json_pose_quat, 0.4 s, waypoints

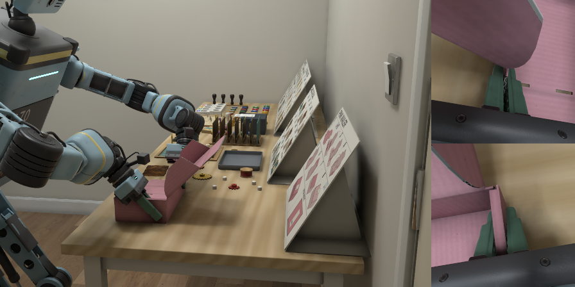R 495 -112 25, 66 3 -75, 6 -100 1, 10. L 515 95 39, 0 -65 -76, -100 0 0, 3. Base. Camera 830 -1364 533, -14 96 -24, 99 15 0
{"right": {"position": [0.495, -0.112, 0.025], "rotation": [0.006, -0.935, -0.028, -0.354], "gripper": 0.010}, "left": {"position": [0.515, 0.095, 0.039], "rotation": [0.243, 0.664, -0.664, 0.242], "gripper": 0.003}, "base": [0.000, 0.000, 0.000]}

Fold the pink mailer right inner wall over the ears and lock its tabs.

{"right": {"position": [0.497, -0.112, 0.024], "gripper": 0.001}, "left": {"position": [0.517, 0.095, 0.039], "rotation": [0.244, 0.663, -0.664, 0.244], "gripper": 0.000}}
